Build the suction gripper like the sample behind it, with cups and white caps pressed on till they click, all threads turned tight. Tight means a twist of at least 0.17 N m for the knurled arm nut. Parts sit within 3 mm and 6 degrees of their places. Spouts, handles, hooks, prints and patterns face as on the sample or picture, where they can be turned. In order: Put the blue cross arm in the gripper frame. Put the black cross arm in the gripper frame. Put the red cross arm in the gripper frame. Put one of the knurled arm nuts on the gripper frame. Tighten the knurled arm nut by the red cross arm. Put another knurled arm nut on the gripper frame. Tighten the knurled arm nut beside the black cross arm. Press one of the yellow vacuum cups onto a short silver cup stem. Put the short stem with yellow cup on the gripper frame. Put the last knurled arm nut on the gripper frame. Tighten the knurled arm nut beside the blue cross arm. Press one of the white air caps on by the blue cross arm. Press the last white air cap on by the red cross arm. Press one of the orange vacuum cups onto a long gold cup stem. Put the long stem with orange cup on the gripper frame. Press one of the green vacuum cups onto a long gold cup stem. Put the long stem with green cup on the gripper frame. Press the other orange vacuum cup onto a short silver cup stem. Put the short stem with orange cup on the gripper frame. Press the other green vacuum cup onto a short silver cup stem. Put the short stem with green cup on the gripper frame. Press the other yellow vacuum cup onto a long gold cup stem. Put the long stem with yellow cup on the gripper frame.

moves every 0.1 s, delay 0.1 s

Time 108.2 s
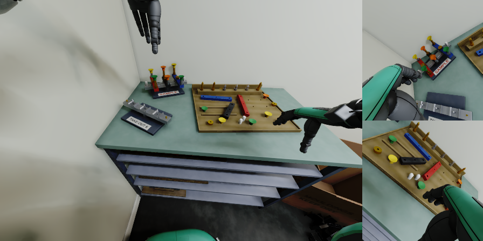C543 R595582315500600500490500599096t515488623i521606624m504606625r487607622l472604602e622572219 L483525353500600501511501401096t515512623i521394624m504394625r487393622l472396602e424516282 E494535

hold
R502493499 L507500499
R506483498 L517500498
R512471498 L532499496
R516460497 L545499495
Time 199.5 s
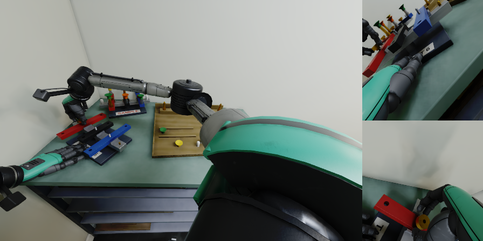C536 R403591352500600500411500545030t514524624i523569625m506570625r490540566l479539560e510546338 L408622311504597525473525407029t556396574i527357598m505346601r483356599l461379588e406569194 E445531

Li500506506r500504504
R499500501 L498513495m498513513r500505505
R500500504 L497516493i500505505
R501499506 L497520491r500505505
R501499505 L496524489r501505505l500501501
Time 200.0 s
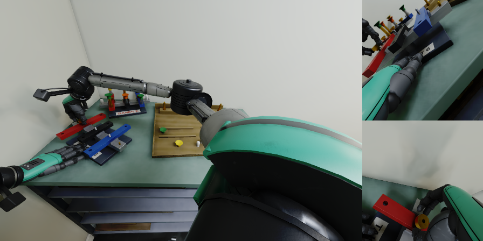C536 R403591353500600500411500545030t515524624i523569625m506570625r490540566l479539560e510546338 L408622311504596526473526407030t556396574i527356596m504345600r482356598l461379588e406570194 E445531

L496526488m499515515r501505506l499498497
R498501501 L496524489r501505506
Li500509510m499517517
Lm499518518r501507509
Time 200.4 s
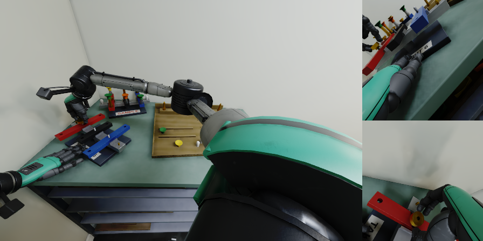C536 R403590354500600500411500545030t515524624i523569625m506570625r490540566l479539560e510546338 L407624309504596528474528408033t556396574i527353593m504342597r482353594l460380588e406571192 E445531

Li500510511m499519519r501508509
Li500511512m499520520l500498497
Li500512513m499521520r501510510
R497501501 Lm499522521
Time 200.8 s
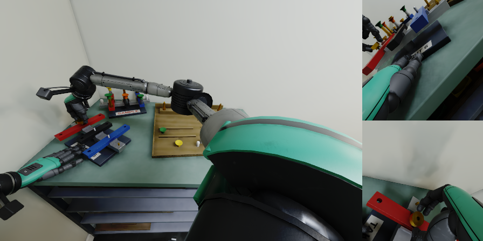C536 R403590354500600500411500545030t514524624i523569625m506570625r490540566l479539560e510546338 L407624309504596529474529408033t556396574i527353593m504342597r482353594l461379588e406571192 E445531

Li500513513m499523521r501510511
Li500514514m499524521
Li500514514m499524522
Lm499524521r501510510
Li500514514
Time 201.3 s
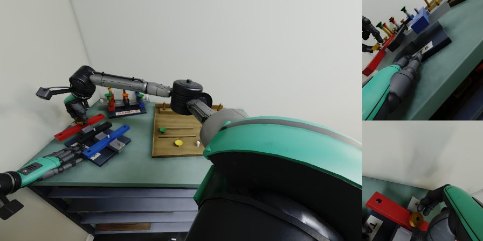C536 R403590354500600500411500545030t515524624i523569625m506570625r490540566l479539560e509546338 L407624310504596529474529408031t556396574i527355595m504345599r482354597l461380588e406572192 E445531

R491502496 Lm499525521
R480502487 Li500514514m499525522
R483502481e487496495 L497523492i500514514
R501501481 Lm500526522r501509509
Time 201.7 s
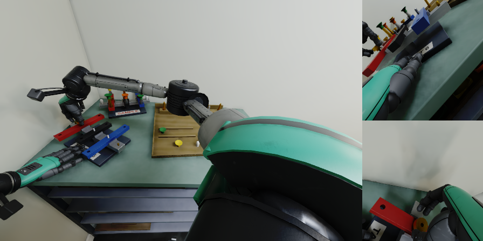C536 R399591349500600500411500545032t514523624i523569625m506570625r490540566l479539560e505546336 L407623310505595530474530408030t556396574i527356596m504345600r482355598l461380588e406572192 E445531

R518502499t501502500
R525501526 L498523493489500501500
R513501537 Lm499527522
R493503530i500498500m500493498
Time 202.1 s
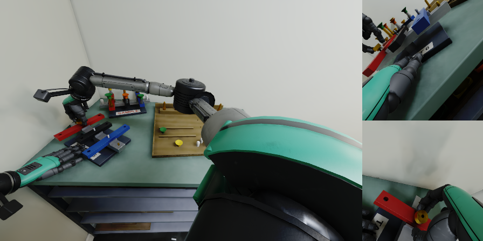C536 R406590355500600500411500545032t515525624i524573626m506571626r490540566l479539560e512546339 L407623310505595530474530408030t556396574i527356597m504346601r483356598l461379588e406572192 E445531

R477502505i500495500m500498500
R472502479i500499500 L497524492i500513512r501508508
R484502468e490496496
R502502470 Lm500527521r501507507
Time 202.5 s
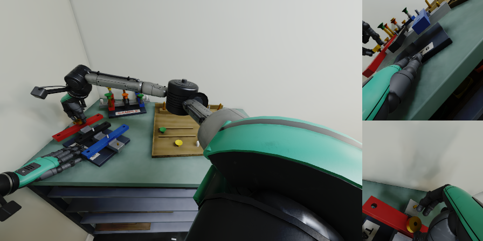C536 R399591350500600500411500545033t512521624i524569625m506569626r490540566l479539560e505546336 L407623309505595531474531409029t556396574i527357598m504347602r482357599l461379588e406572191 E445531

R518502496t505504500 Li500513511
R525502527t501501500 Lr501506506
R515503539
R495504531m499492497 Lr500505506
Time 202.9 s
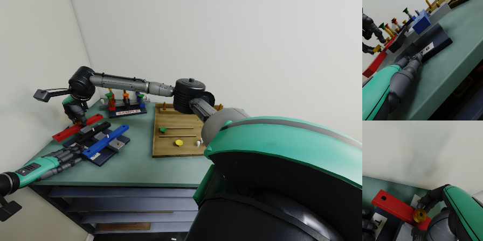C536 R406590355500600500411500545032t516525624i524573626m506570626r490540566l479539560e513546339 L407623309505595531474531409029t556396574i527358597m504347602r483357599l461379588e406572191 E445531

R477502505i499495499m500498499 Li500512511r500505505
R472502479i500499500m500501500 Lr501504505
R484502468m500501501e490496496 Lm500525520r501505505
R503502472 Li500511511r501504504
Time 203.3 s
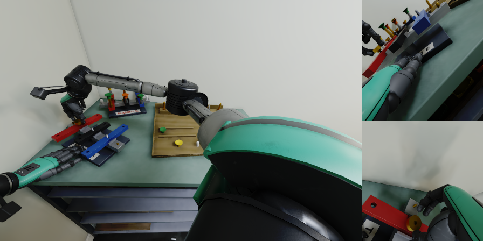C536 R399591350500600500411500545033t513521624i524569625m506569625r490540566l479539560e505546337 L407623309504595531474531409028t556396574i527358598m504347602r482357600l461379588e406572191 E445531

R518502496
R524502527 Li500512512l500501500
R515503535 Li500512511r501504504
R497504521m500492498 Lm500526521r500504504l499498497
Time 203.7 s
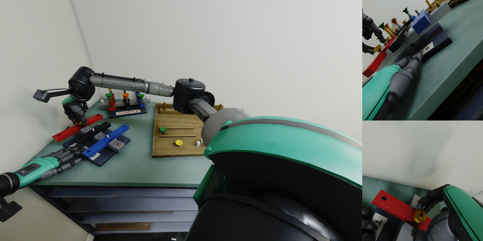C536 R406590355500600500411500545033t515524624i525574626m506571626r490540566l479539560e513546339 L407623309505595531474531409029t556396574i527357597m504346602r483356599l461381590e406572191 E445531

R485504500i499494499m500498499 Lr500503504l499496495
R488505491m500500499 Lr500503503
R496506492i500499500m500501500
R500504497i500501500 Lr500503503
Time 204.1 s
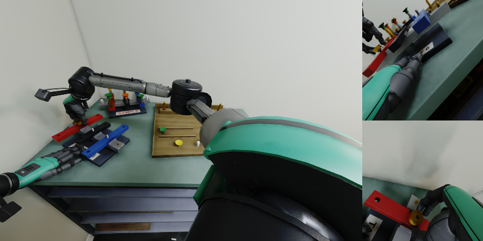C536 R403592353500600500411500545030t515524624i524569625m506569625r490540566l479539560e509546338 L407623309505595531474531409029t556396574i527357597m504346602r482356598l461380589e406572191 E445531

Li499511511
Ri500499500
Lr501503503
Ri500498500
Ri500497499 Lr501503503
R498503504
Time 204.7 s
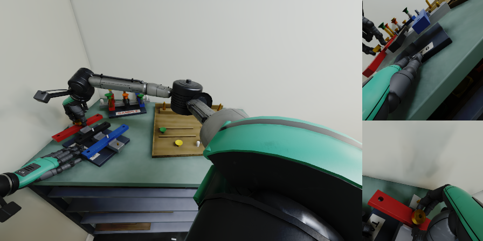C536 R403592352500600500411500545030t515525624i524571626m506569625r490540566l479539560e509546338 L407623309505595531474531409029t556396574i527356597m504346601r482356598l461380588e406572191 E445531

Ri499497499 Lr500502502
hold
Ri499498500 Lm500527522
hold
R497502501
R485500494 Lm501528522
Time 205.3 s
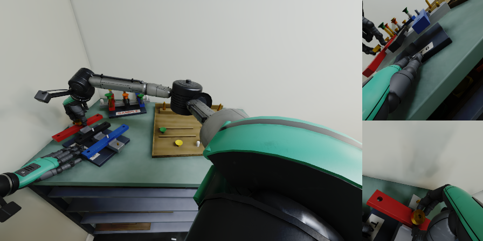C536 R403592353500600500411500545030t515525624i524569625m506569625r490540566l479539560e509547338 L407623309505595531474531408030t556396574i527356597m504346601r482355598l461379588e406572191 E445531

R476498486e478495491
R489498481i500500501
R511500487t500501500i500501500
R524502513 Li500512511
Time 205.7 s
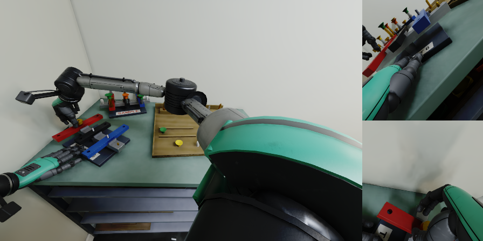C536 R400591346500600500411500545030t515524624i523568626m506569625r490540566l479539560e507545338 L407623309505595531474531409030t556396574i527356597m505346601r482355598l461379588e406572191 E445531

R522502536
R504503538 Lm501529522
R484504522m499495499
R472502492m500499500e474497490 Li499512511m500529522
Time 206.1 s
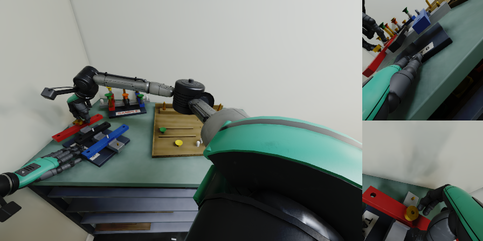C536 R402591357500600500411500545030t515524624i523569625m506569625r490540566l479539560e508546337 L406623309505595531474531408029t556396574i527357597m505347602r482356598l460379588e406572191 E445531

R475503471 Li499512511m500528522
R493502467
R511502479t508507500 Li499512511
R524503512t503503500 Lr501501502l500501501
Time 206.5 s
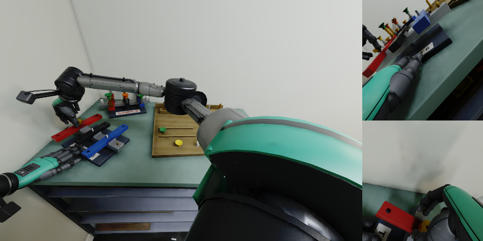C536 R400591346500600500411500545030t515524624i523569625m506569625r490540566l479539560e507545338 L407623309505595531475531409029t556396574i527357597m504346602r482356598l460379588e406572191 E445531

R522502535t500501500
R504503538 Li499512512m501527522l500498497
R484504522m499495499e482498493 Lr500501501
R472502492m500499500e474496490 Li499512512
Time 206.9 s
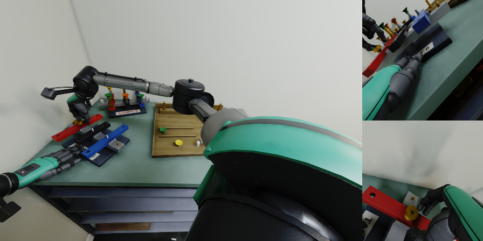C536 R402591357500600500411500545030t515525624i523569625m506569625r490540566l479539560e508546338 L406623309505595531474531408029t556396574i527357597m504346601r482355598l461380589e405572191 E445531

R475502471 Ll499497496
R494502467 Lm501528522
R512502479t508507500
R524503512t503503500
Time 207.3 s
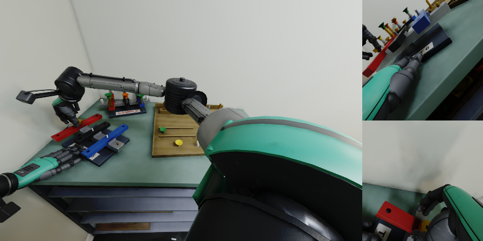C536 R400591346500600500411500545030t515524625i523569625m507569626r490540566l479539560e507545338 L407623309505595531474531409030t556396574i527356597m504346601r482355597l461380588e406572191 E445531

R521502536t501501500
R504503538t499500500 Lm501529522
R485504522m499495498e482498493
R472502492m500499499e475496490
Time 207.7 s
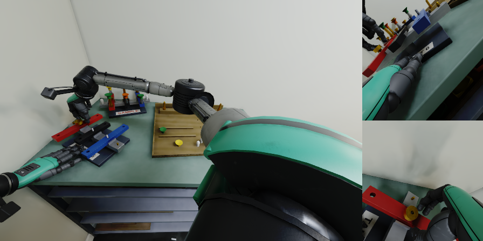C536 R402591356500600500411500545030t515525625i523569625m507569625r490540566l479539560e508546338 L406623309505595531474531408029t556396574i527357597m504346602r482355598l461380588e406572191 E445531

R475502471 Lm501528522
R494503467
R511502479t508507499 Li500512511
R523503511
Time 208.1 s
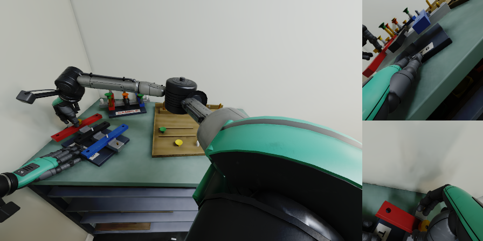C536 R400591346500600500411500545030t514524625i523569625m507569625r490540566l479539560e507545338 L407623309505595531474531409029t556396574i527357597m504346601r482355598l461379588e406572191 E445531

R522502535t501501500
R505503538
R485504523m499495499
R472502492m499499500e474496489
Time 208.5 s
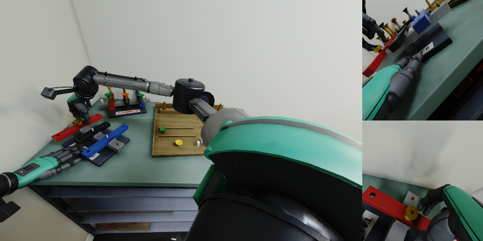C536 R402591357500600500411500545030t516525624i523569625m507569625r490540566l479539560e508546338 L406623309505595531474531408029t556396574i527357597m504346601r482355598l461379588e405572190 E445531

R475502471
R494501467t503501500 Lm501528522
R512502479t507507499 Lm501527522
R523503512
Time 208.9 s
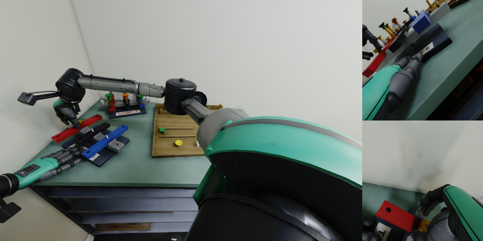C536 R400592346500600500411500545030t515524625i523569625m506569625r490540566l479539560e507545338 L407624309505595531475531408029t556396574i527357597m504346601r482355598l460379588e406572191 E445531

R522502534t500501500 Li499511511
R506504530
R488504511m500495499
R484504494i500496500m500499500
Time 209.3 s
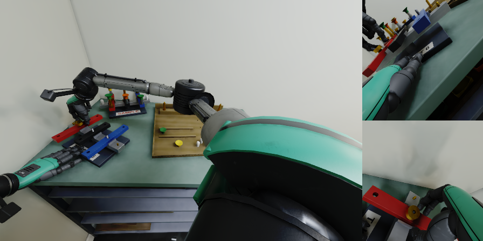C536 R403592354500600500411500545030t515525624i523570625m506569625r490540566l479539560e509546338 L406624309505595531474531408030t556396574i527356597m504346601r482355597l460379588e406572191 E445531

R493504491i500499500e497497499 Lm501528522r500502501
R500504495m500501500 Ll500501501
Ri500501500 Lm501529522l500498497
Lr500503503
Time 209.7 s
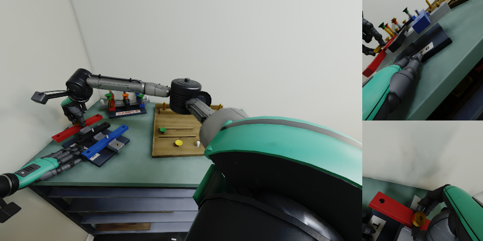C536 R402592351500600500411500545029t515525625i524569625m506569625r490540566l479539560e508545338 L406624309505595531474531409029t556396574i527357597m504346602r482356597l461381589e406572191 E445531

Li499512511
hold
Lm501528522
R491502498 Lm501528522
R479501492
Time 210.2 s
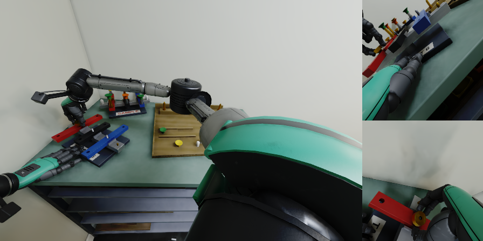C536 R402592351500600500411500545030t515525625i524569625m506569625r490540566l479539560e507545338 L407623309505595531474531409029t556396574i526357597m504347602r482356598l461379588e406572191 E445531

R482500487 Li500511510
R502501484 Lr501502503
R520502500 Lm501528522
R526502527 Li499511511m501528522
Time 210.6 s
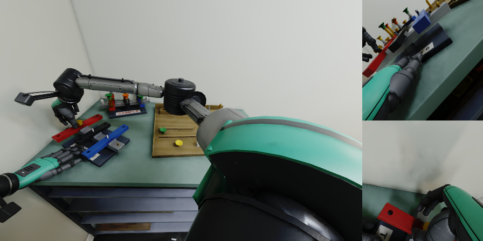C536 R400592345500600500411500545030t515524625i524569625m506569625r490540566l479539560e508546338 L407624309505595531474531409029t556396574i527357597m505346601r483356598l461379588e406572191 E445531

R513502539 Lr500501502
R493504531m500493499e491498497
R477503506i499495499m500498500 Lm501527522
R472502480i500499500 Lr500500501
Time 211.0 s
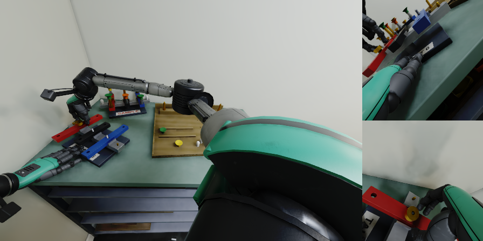C536 R402592356500600500411500545030t515524625i524570626m506569625r490540566l479539560e506545337 L406623309505595531475531408029t556396574i527357597m504346601r482355598l461379588e406572191 E445531

R484502469 Lr500502502
R503502470t507505500 Lr500503503
R519502495t505506499 Lr500505505
R525502526t501501500 Lr500501500
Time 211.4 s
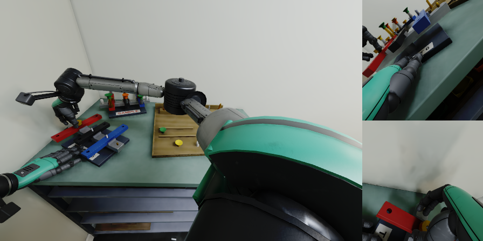C536 R400592345500600500411500545031t515524625i524570626m506569625r490540566l479539560e508545338 L407623309505595531475532409029t556396574i527357597m504346602r483356599l461379588e406572191 E445531

R514502536 Lr500500499
R495504522m499492498e494498498 Ll500501501
R485504502i498494499 Lr500500499l499498497
R489502491m500500499 Lr500500498
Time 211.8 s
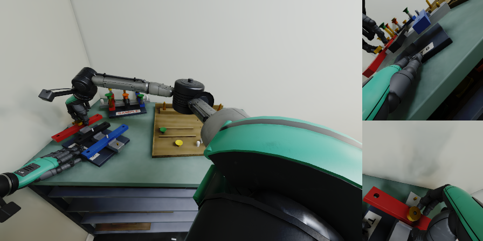C536 R402592354500600500411500545030t515524625i524570626m506569625r490540566l479539560e508545338 L406623309505595531474531409029t556396574i527357597m504347602r483356599l461380589e406572190 E445531

R497503492m500501500 Li500510510r500500498
Lr500500498
Lr499500498
Lr499500497
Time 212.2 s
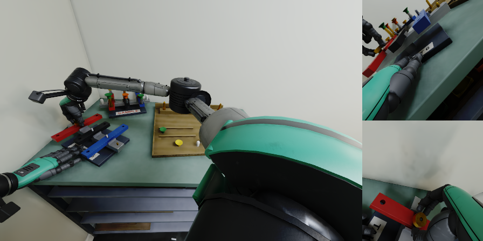C536 R401592351500600500411500545030t515524625i523569625m506570625r490540566l479539560e508545338 L406623309505595531475531409029t556396574i527357597m504346602r483356598l460379588e406572191 E445531

Lr499499496
Lr500501498
Rt500504500i500497500m500497500 Lm501528522r500499497
Rt500509500i500492500m500492500 Lr501501502
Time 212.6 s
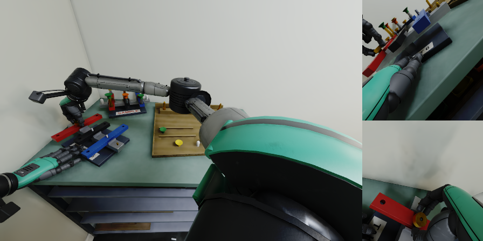C536 R401592351500600500411500545030t515524625i523569625m506570625r490540566l479539560e508545338 L407623309505595531475531408030t556396574i527356597m504346601r482355595l460379588e406572191 E445531

Rt500512500i500489500m500488500
Rt500509498i500496499m500497499r500500499l500500499 Lr500501503
Rt502520492i498492496m500492495r500500497l501500498 Lr500502503
Rt504533485i497486494m499487492l501500497
